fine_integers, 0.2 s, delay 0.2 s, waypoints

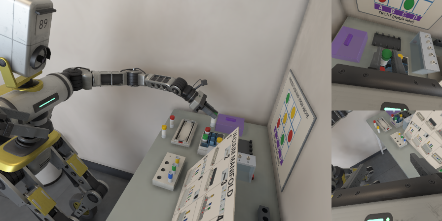R 333 -234 366, 35 72 -60, 92 -38 7, 110. L 716 336 156, 85 0 -53, 0 -100 0, 24. Base. Camera 760 -525 658, -27 82 -51, 94 33 3
33342,-23419,36642,-20278,-14118,-10773,11000,71625,33620,15558,27486,49,15208,2352,0,0,0

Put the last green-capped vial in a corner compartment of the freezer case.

33368,-23466,36656,-20275,-14113,-10766,11000,76059,33039,13558,27465,-94,15207,1911,49,-2,0
